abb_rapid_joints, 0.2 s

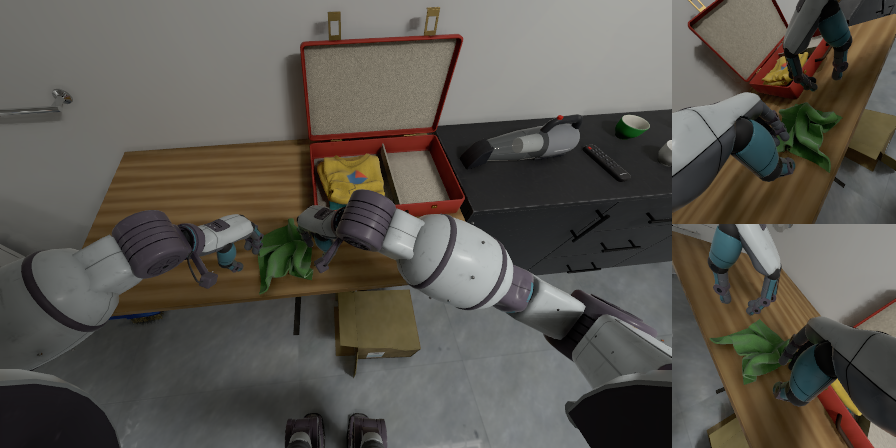R joints 38 33 -59 128 25 -77 30, 453 42 115, 0 0 -100, 75 66 0, 33, tips 21 31 153, 30 85 154, 5 85 154. L joints 9 62 -28 137 34 -60 28, 428 219 116, 1 0 -100, -88 47 0, 33, tips 21 -31 153, 30 -85 155, 6 -85 155. Torso joints 560. Base. Head 0 56. Camera 111 0 728, 56 0 -83, 0 -100 0
T_ROB_R: MoveAbsJ [37.7,33.2,-58.8,128.4,25.4,-77.3,30.4], vmax, fine, tool0;
T_ROB_R: g_MoveTo 33.3;
T_ROB_R: Set_thumb [21.3,31.0,152.9];
T_ROB_R: Set_index [29.7,84.6,154.3];
T_ROB_R: Set_middle [5.5,84.7,154.2];
T_ROB_L: MoveAbsJ [8.9,61.8,-27.5,136.9,34.4,-60.4,28.4], vmax, fine, tool0;
T_ROB_L: g_MoveTo 33.4;
T_ROB_L: Set_thumb [21.0,-31.1,153.3];
T_ROB_L: Set_index [29.9,-84.7,154.6];
T_ROB_L: Set_middle [5.8,-85.1,154.8];
Set_torso [559.6];
Set_base [0.0,0.0,0.0];
Set_head [0.1,56.1];

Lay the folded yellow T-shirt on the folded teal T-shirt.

T_ROB_R: MoveAbsJ [37.2,32.3,-59.7,128.5,24.4,-77.8,30.6], vmax, fine, tool0;
T_ROB_R: Set_thumb [21.4,31.3,153.0];
T_ROB_R: Set_index [29.7,84.1,154.3];
T_ROB_R: Set_middle [5.5,84.1,154.2];
T_ROB_L: MoveAbsJ [6.5,63.6,-26.9,137.2,34.5,-58.4,28.7], vmax, fine, tool0;
T_ROB_L: g_MoveTo 33.7;
T_ROB_L: Set_thumb [21.2,-30.8,153.3];
T_ROB_L: Set_index [29.8,-84.5,154.6];
T_ROB_L: Set_middle [5.8,-85.2,154.7];
Set_base [-0.1,0.1,0.0];
